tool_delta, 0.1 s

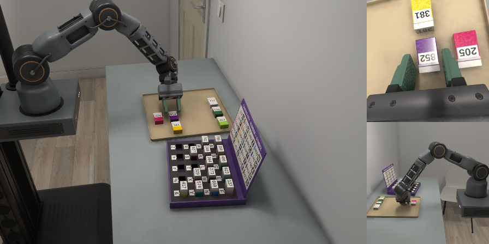R -33 767 1139, 14 68 -72, -98 -1 -20, 43. Base. Camera 804, 1 59 81, 100 -2 0

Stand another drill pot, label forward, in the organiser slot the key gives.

R495500505501500499486 B500500500
